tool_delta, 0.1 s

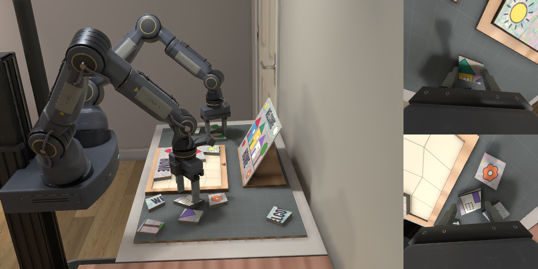R -79 650 1082, 0 100 0, 59 0 -80, 67. L 19 667 1549, -1 100 0, -94 -1 -34, 56. Base. Camera 697, -2 39 92, 100 6 0

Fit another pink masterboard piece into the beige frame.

R500500500 L503502486500500499497 B500500500
